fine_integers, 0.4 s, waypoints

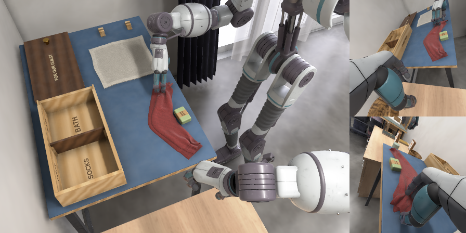R 392 -199 24, 6 10 -99, 59 80 12, 51, tips 21 23 153, 30 94 155, 6 94 154. L 529 343 149, 0 -1 -100, -46 89 0, 52, tips 21 -22 153, 30 -94 154, 6 -94 154. Camera 809 630 1038, -30 -51 -80, -86 50 0
39166,-19922,2437,9775,29514,1854,5123,2098,2267,15268,2956,9415,15469,589,9446,15436,52925,34321,14942,7421,-30471,61,5191,2143,-2193,15310,2965,-9425,15419,608,-9423,15446

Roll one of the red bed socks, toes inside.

39499,-19552,1914,9806,29640,1126,3894,2098,2854,15305,2953,8598,15470,592,8662,15436,52974,34344,14963,7422,-30473,64,5220,2154,-2171,15311,2963,-9430,15416,608,-9436,15412
